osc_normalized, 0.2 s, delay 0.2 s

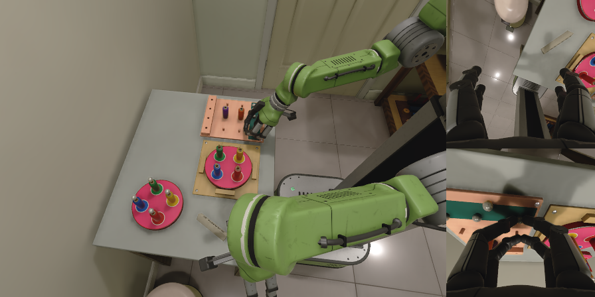R 429 -88 23, 44 5 -90, -12 99 0, 6, tips 18 -12 146, 18 10 145, -18 6 143, -18 -6 144. L 426 331 164, -1 0 -100, 37 -93 0, 126, tips 18 74 147, 18 -74 147, -18 -74 147, -18 74 147. Base. Camera 468 393 696, 6 -51 -86, -99 -11 -1

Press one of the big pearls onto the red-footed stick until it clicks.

[0.012, 0.039, 0.193, 0.000, 0.000, 0.000, 1.00, 0.000, -0.010, 0.007, 0.000, 0.007, 0.008, 0.000, 0.012, 0.004, 0.000, -0.012, 0.008, 0.000, 0.000, 0.000, 0.000, 0.000, 0.000, -1.00, 0.000, 0.000, 0.000, 0.000, 0.000, 0.000, 0.000, 0.000, 0.000, 0.000, 0.000, 0.000, 0.000, 0.000, 0.000]
